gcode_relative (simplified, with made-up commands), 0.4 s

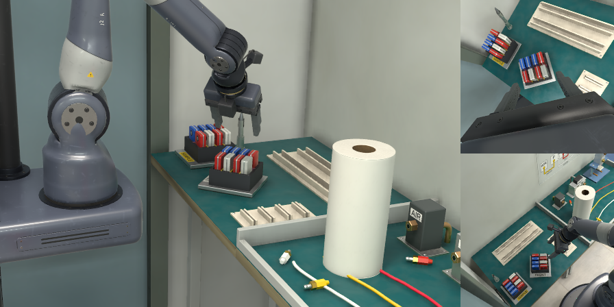R 413 42 167, 33 43 -84, 73 -68 -7, 77. Base. Camera -234 -1405 677, 38 86 -34, 92 -39 3

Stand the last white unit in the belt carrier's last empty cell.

G91 G1 X-6.9 Y-2.8 Z5.6 A-0.1 B-0.2 C-0.1 S109.6
